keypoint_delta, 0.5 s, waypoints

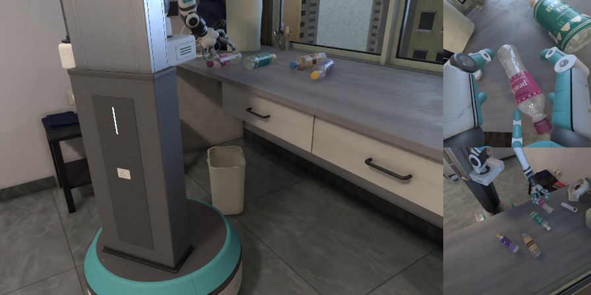R -15 270 1742, 50 67 55, -45 75 -49, 131, tips 0 -74 146, 69 -22 147, 43 59 147, -43 59 147, -69 -22 147. Camera 1111, -1 41 91, 100 3 0

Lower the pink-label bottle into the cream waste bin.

R508516508502496502498503498t500500500i500500500m500501500r500501500l500500500
